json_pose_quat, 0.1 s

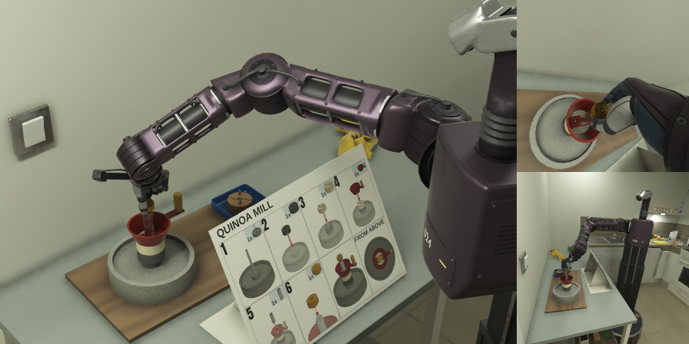R 538 -436 199, 1 1 -100, -22 -98 -1, 15, tips 13 21 104, 12 61 105, 6 37 53, -8 35 48, -18 35 43. Base. Camera 577 884 1175, -16 -81 -57, -98 19 1
{"arm": {"position": [0.538, -0.436, 0.199], "rotation": [0.004, -0.994, 0.109, -0.003], "gripper": 0.015, "thumb": [0.013, 0.021, 0.104], "index": [0.012, 0.061, 0.105], "middle": [0.006, 0.037, 0.053], "ring": [-0.008, 0.035, 0.048], "little": [-0.018, 0.035, 0.043]}, "base": [0.000, 0.000, 0.000]}

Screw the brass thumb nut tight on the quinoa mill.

{"arm": {"position": [0.538, -0.437, 0.199], "rotation": [0.002, -0.998, -0.065, 0.001], "gripper": 0.021, "thumb": [0.013, 0.016, 0.104], "index": [0.012, 0.065, 0.105], "ring": [-0.008, 0.034, 0.049], "little": [-0.018, 0.034, 0.043]}}
